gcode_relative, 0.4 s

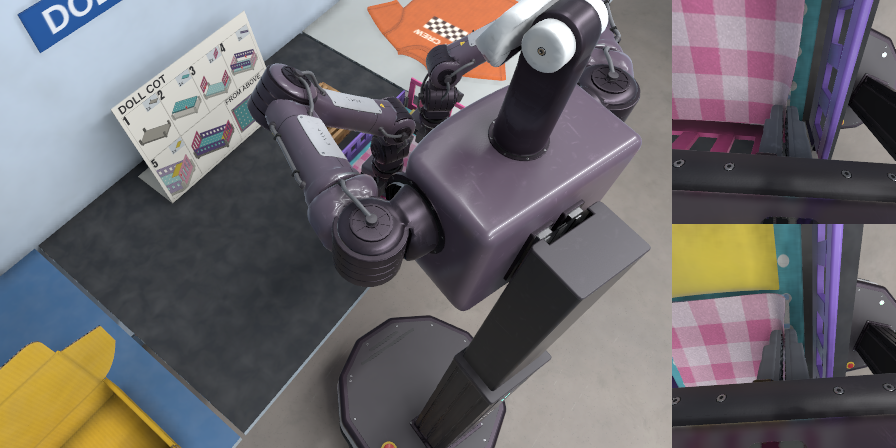R 399 -222 75, 0 0 -100, -95 -30 0, 2. L 344 -45 76, 0 0 -100, -95 -30 0, 3. Base. Camera -198 466 1203, 42 -29 -86, -56 -83 0

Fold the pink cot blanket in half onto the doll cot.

T1 G91 G1 X-0.2 Y1.1 Z1.0 A0.0 B0.0 C0.0 S5.1
T2 G91 G1 X-0.1 Y1.0 Z0.3 A0.0 B0.0 C0.0 S5.7
